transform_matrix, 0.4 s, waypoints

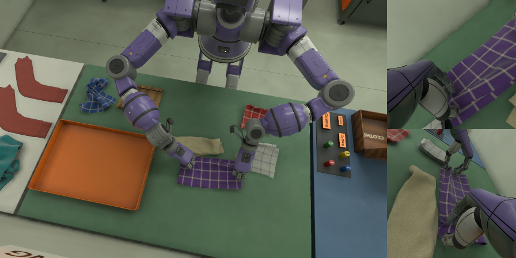R 542 -82 26, 0 0 -100, 31 95 0, 27, tips 15 26 125, 21 68 125, 4 68 125, -13 67 122. L 542 147 26, 4 0 -100, -100 5 -4, 26, tips 15 -26 125, 21 -67 125, 4 -67 125, -12 -68 122. Base. Camera 780 -17 971, -37 -5 -93, -19 98 2
right matrix: -0.950 0.313 0.001 0.542 0.313 0.950 0.003 -0.082 0.000 0.003 -1.000 0.026; gripper: 0.027; thumb: 0.015 0.026 0.125; index: 0.021 0.068 0.125; middle: 0.004 0.068 0.125; ring: -0.013 0.067 0.122
left matrix: -0.047 -0.998 0.039 0.542 -0.999 0.047 -0.001 0.147 -0.001 -0.039 -0.999 0.026; gripper: 0.026; thumb: 0.015 -0.026 0.125; index: 0.021 -0.067 0.125; middle: 0.004 -0.067 0.125; ring: -0.012 -0.068 0.122
base: 0.000 0.000 0.000

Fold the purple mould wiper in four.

right matrix: -0.950 0.313 0.001 0.541 0.313 0.950 0.003 -0.082 0.000 0.004 -1.000 0.030; gripper: 0.038; thumb: 0.015 0.018 0.125; index: 0.021 0.076 0.125; middle: 0.004 0.076 0.125; ring: -0.013 0.076 0.122
left matrix: -0.051 -0.998 0.036 0.542 -0.999 0.051 -0.004 0.146 0.002 -0.036 -0.999 0.030; gripper: 0.039; thumb: 0.015 -0.018 0.124; index: 0.021 -0.076 0.125; middle: 0.004 -0.076 0.125; ring: -0.012 -0.076 0.122
